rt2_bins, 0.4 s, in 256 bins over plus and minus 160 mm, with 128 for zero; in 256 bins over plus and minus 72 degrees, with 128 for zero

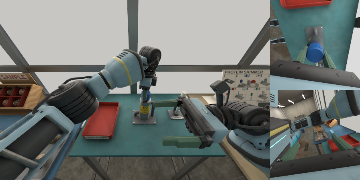R 363 -65 298, -1 100 -7, 100 1 -8, 110. L 594 -46 192, 0 1 -100, 95 -30 0, 49. Base. Head 2 36. Camera 210 2 505, 81 2 -59, 3 -100 0

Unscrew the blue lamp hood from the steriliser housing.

0 128 128 128 128 128 128 0 128 128 128 127 129 193 117 128 128 128 128 128
